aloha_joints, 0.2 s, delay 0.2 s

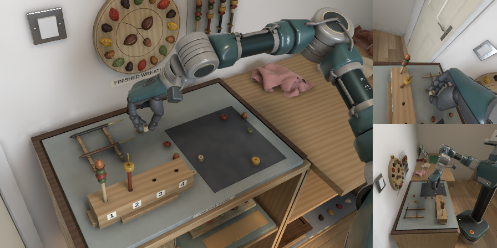R joints 120 42 -105 101 86 -63 46, 585 -80 221, 0 0 -100, 96 29 0, 7, tips 15 34 124, 25 56 126, 6 56 125, -11 43 56, -22 42 51. Torso joints 578. Base. Camera 224 427 785, 33 -66 -67, -87 -49 5
[2.087, 0.731, -1.840, 1.766, 1.509, -1.103, 0.799, 0.07, 0.015, 0.034, 0.124, 0.025, 0.056, 0.126, 0.006, 0.056, 0.125, -0.011, 0.043, 0.056, -0.022, 0.042, 0.051, 0.578, 0.000, 0.000, 0.000]

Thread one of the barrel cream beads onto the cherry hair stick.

[2.099, 0.566, -1.825, 1.722, 1.504, -1.130, 0.940, 0.00, 0.017, 0.047, 0.121, 0.022, 0.047, 0.123, 0.006, 0.052, 0.124, -0.011, 0.043, 0.056, -0.021, 0.041, 0.051, 0.577, 0.000, 0.000, 0.000]
